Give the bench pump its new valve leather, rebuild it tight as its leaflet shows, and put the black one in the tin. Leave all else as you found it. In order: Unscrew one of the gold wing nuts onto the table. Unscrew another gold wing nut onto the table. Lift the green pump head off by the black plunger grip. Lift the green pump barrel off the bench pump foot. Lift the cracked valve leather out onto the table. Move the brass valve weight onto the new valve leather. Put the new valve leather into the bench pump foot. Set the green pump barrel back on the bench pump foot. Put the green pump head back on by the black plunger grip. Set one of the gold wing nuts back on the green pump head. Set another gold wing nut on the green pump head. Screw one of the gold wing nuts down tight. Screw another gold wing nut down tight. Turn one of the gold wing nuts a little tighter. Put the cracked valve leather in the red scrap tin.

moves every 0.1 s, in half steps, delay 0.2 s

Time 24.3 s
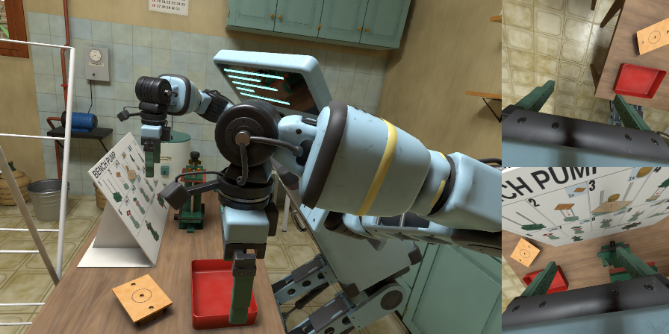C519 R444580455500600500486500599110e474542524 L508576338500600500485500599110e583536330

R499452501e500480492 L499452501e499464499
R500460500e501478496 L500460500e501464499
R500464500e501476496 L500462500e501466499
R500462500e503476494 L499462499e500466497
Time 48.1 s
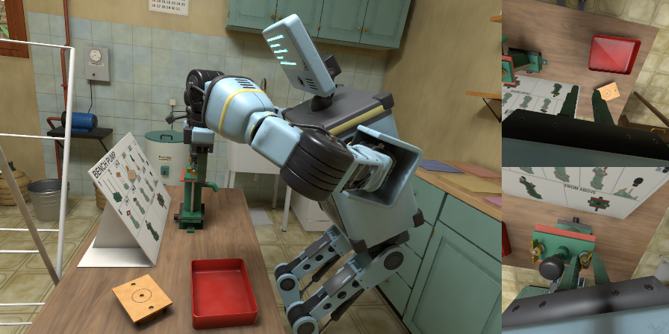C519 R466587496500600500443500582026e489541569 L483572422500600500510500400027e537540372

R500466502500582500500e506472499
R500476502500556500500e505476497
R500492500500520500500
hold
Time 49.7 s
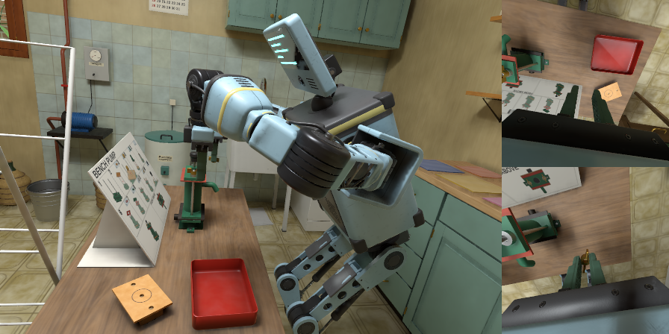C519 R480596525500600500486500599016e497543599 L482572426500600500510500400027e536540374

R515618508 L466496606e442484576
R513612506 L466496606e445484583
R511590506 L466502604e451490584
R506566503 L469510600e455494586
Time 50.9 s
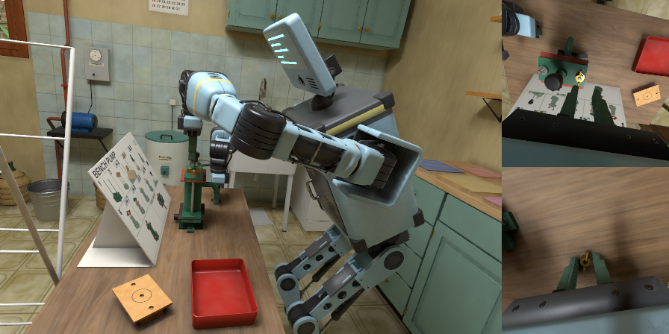C519 R485638528500600500486500599028e498565601 L469575469500600500510500400027e513536408

R500468500
R498436502500500500522
R490408511
R483390520
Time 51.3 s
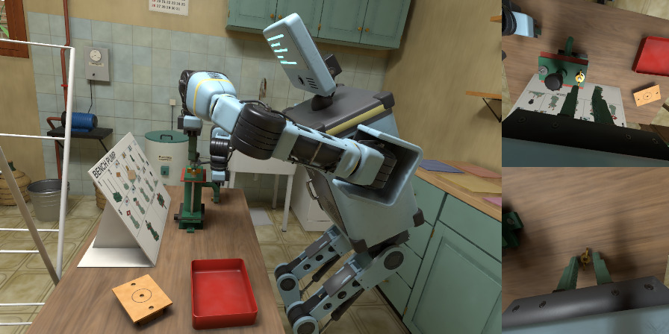C519 R485633528500600500486500599028e498564602 L469575469500600500509500400027e513536408

R473386532e517438525
R466390539
R459390544
R459392544
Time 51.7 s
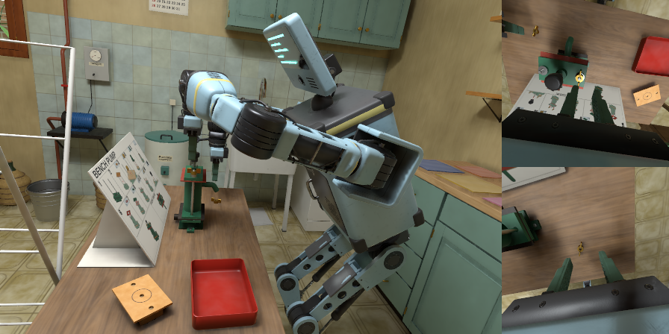C519 R480610533500600500486500599050e501553606 L469575469500600500509500400027e513536408

R461390545
R461394543
R466406539
R471424532e508466499
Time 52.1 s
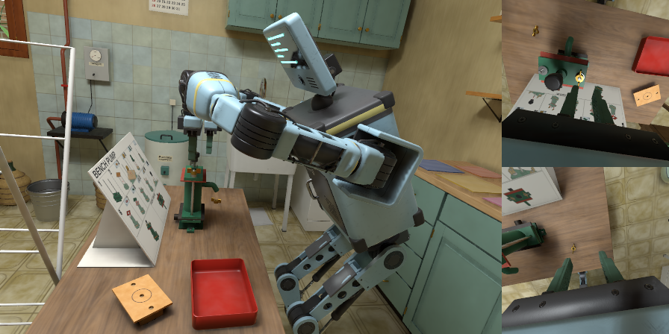C519 R471587543500600499486501599050e505544611 L469575469500600500509500400027e513536408

R483458518
R495486505
hold
hold
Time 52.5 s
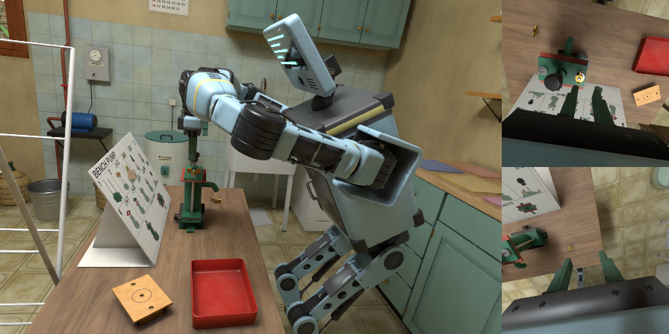C519 R467573548500600500486500599050e506538611 L469575469500600500509500400027e513536408

hold
hold
hold
R498502498
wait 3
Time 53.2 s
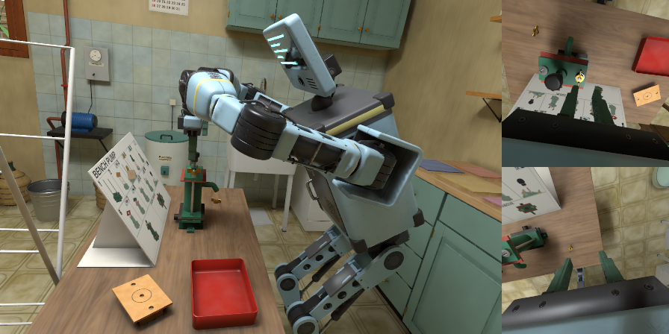C519 R466574548500600500486500599050e506538611 L469575469500600500509500400027e513536408

L504518513500496500500
L507536521500492500500
L505544519500492500500
L502542512500494500500
L501542506e496516501
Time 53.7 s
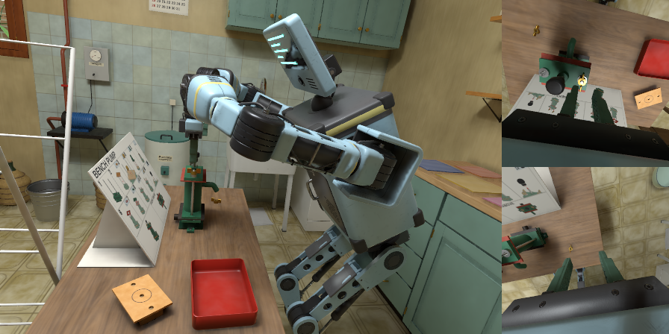C519 R466574548500600500486500599050e506538611 L470579472500600500512500401027e512538409

L502538502e498510498
L500520500e498510498
L500506500500498500500e500506498
hold
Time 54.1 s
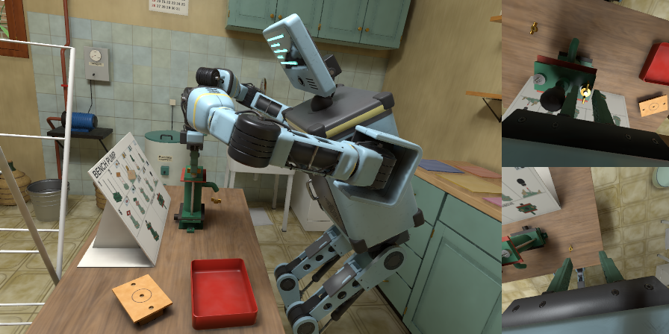C519 R466574548500600500486500599050e506538611 L470587473500600500515500401027e512541409

L500500500
R500498500
L500500500500500500474
hold
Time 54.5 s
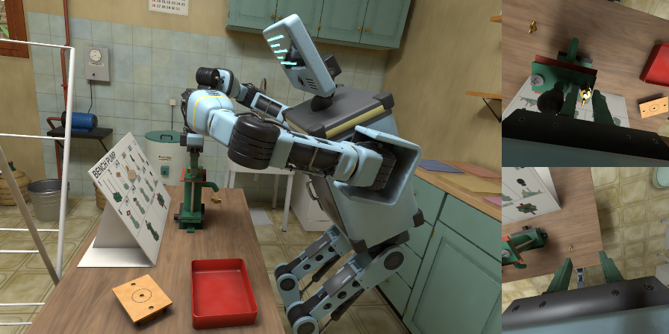C519 R466574548500600500486500599050e506538611 L470588473500600500516500401027e511542409

hold
hold
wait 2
L500500500500456500500
L500500500500412498500e502488500
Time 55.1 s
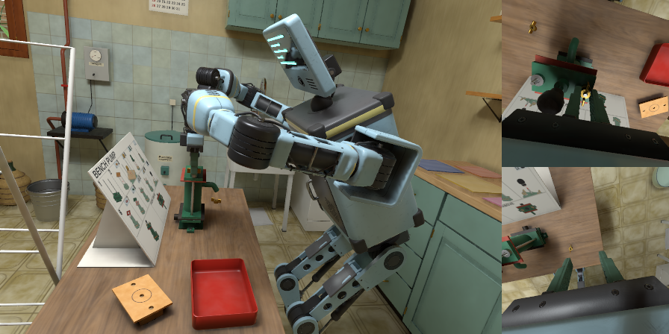C519 R466574548500600500486500599050e506538611 L470588473500600500516500401017e511542409

L500500500500396498500
L500500500498394498500
L500500500498392498500e502490502
L500500500500390498500
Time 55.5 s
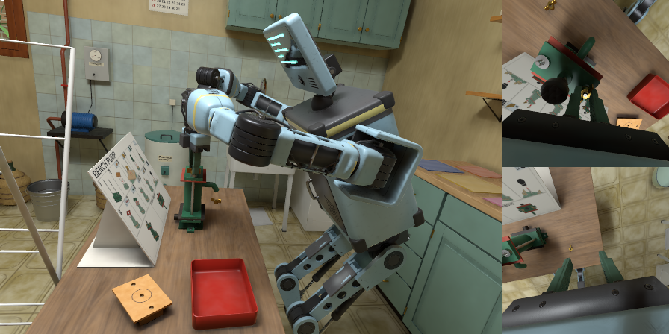C519 R466573548500600500486500599050e506537611 L470588473500600500561500421017e512541409

L500500500500392498500
L500500500498392498500e504486501
L500500500498392498500
L500500500500394498500
